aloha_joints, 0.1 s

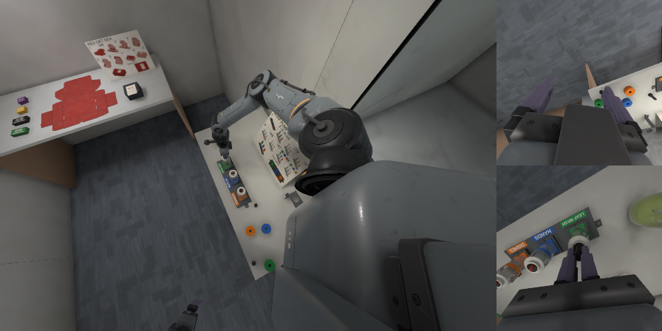R joints 48 59 -95 67 -41 -3 -103, 394 -500 172, 4 2 -100, 36 -93 -1, 13. L joints -20 2 -3 122 3 -102 1, 315 235 315, 0 0 -100, 0 -100 0, 94. Torso joints 763. Base. Head -80 66. Camera 171 -58 1072, 7 -40 -91, -98 -18 0
[-0.342, 0.032, -0.058, 2.132, 0.048, -1.788, 0.019, 1.00, 0.834, 1.022, -1.664, 1.164, -0.714, -0.052, -1.805, 0.14, 0.763, 0.000, 0.000, 0.000, -1.394, 1.153]

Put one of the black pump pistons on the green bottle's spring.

[-0.342, 0.032, -0.058, 2.132, 0.048, -1.788, 0.018, 1.00, 0.848, 0.976, -1.675, 1.109, -0.762, -0.055, -1.803, 0.32, 0.763, 0.000, 0.000, 0.000, -1.392, 1.153]
